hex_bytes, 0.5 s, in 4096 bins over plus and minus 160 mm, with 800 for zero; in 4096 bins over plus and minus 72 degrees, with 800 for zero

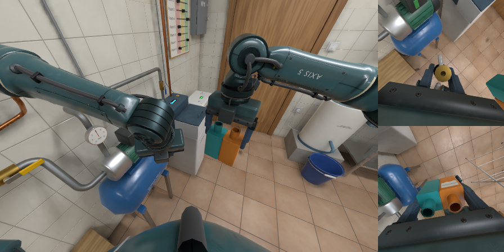R 103 252 264, 0 100 0, 83 0 -55, 95. L -77 315 254, -8 91 41, 98 0 19, 33. Base. Head 1 39. Camera 576, 0 63 78, 100 0 0

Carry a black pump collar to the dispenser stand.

8008008008008008002BC800800800800800800C928E27B17DE800800
